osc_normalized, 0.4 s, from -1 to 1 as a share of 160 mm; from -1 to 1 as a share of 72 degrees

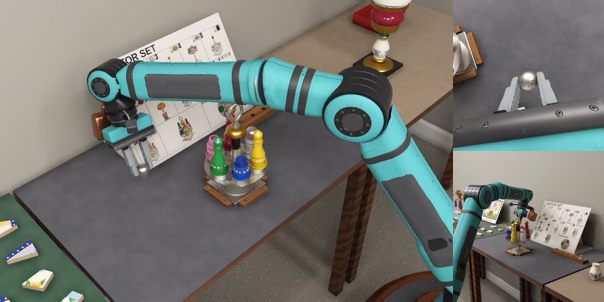R 611 612 110, -36 -8 -93, -21 98 0, 30. Camera -358 830 1009, 68 -31 -66, -43 -90 -2

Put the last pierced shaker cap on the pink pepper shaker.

[-0.027, -0.616, 0.304, 0.005, 0.000, 0.073, 0.98]
